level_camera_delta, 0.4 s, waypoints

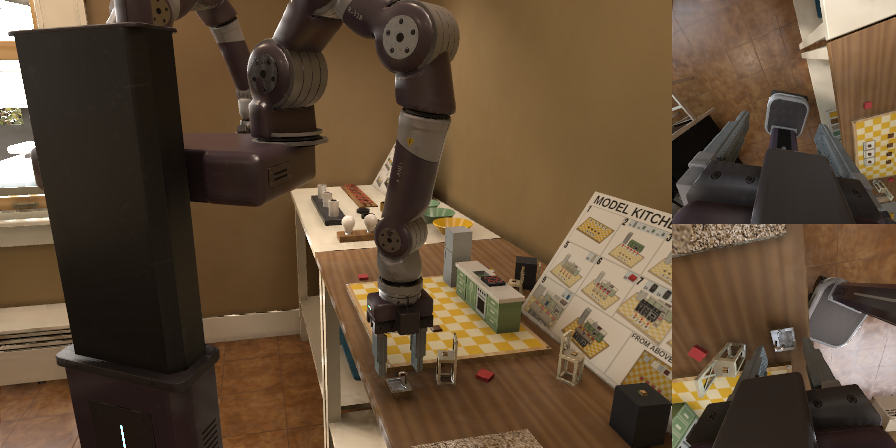R 94 440 688, 0 100 1, -98 1 -21, 52. L -218 237 1284, 0 100 0, 94 0 -34, 94. Base. Camera 493, -1 28 96, 100 2 0

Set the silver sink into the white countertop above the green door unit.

R501532498500501500500 L500500500 B500500500
